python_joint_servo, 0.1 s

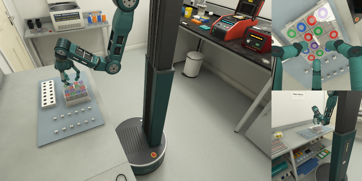R joints -7 10 121 -35 -108 -142, 421 -20 144, -7 -1 -100, -63 78 3, 41, tips 0 -29 152, 25 14 153, -25 14 153. Torso joints 775. Base. Camera 238 793 705, -19 -73 -65, -97 25 0
arm.servo_j([-0.120, 0.181, 2.112, -0.612, -1.880, -2.470])
arm.gripper.move(0.041)
arm.move_thumb(0.000, -0.029, 0.152)
arm.move_index(0.025, 0.014, 0.153)
arm.move_middle(-0.025, 0.014, 0.153)
torso.move(0.775)
base.move(0.000, 0.000, 0.000)

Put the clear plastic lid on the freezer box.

finish()
